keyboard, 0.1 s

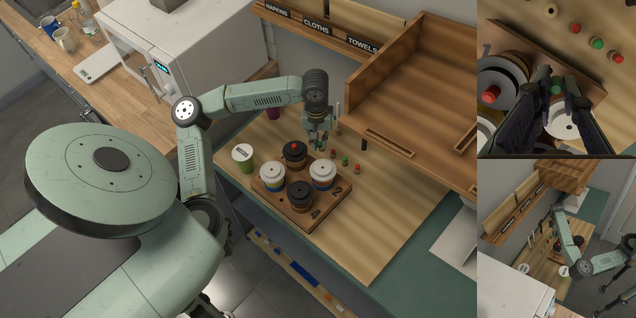R 51 970 735, 1 100 1, 97 0 -26, 14. Base. Camera 1128, -17 79 58, 98 21 0

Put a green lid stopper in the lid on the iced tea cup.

> r8 s18 e1 x6
